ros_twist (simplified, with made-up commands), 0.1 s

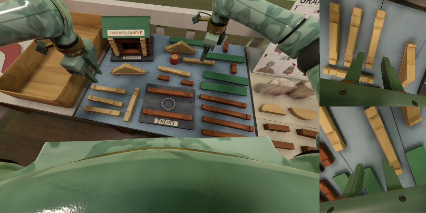R 560 -223 925, -2 0 -100, 91 -41 -1, 33. L 423 243 964, 1 0 -100, 98 -20 1, 33. Base. Camera 134 -1 1323, 39 -1 -92, -3 -100 0

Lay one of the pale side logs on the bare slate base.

right_twist: {linear: {x: 0.097, y: 0.002, z: -0.055}, angular: {x: 0.01, y: 0.02, z: 0.62}}
right_gripper: {position: 0.033}
left_twist: {linear: {x: 0.000, y: 0.000, z: 0.000}, angular: {x: 0.00, y: 0.00, z: 0.00}}
left_gripper: {position: 0.033}
cmd_vel: {linear: {x: 0.000, y: 0.000}, angular: {z: 0.00}}
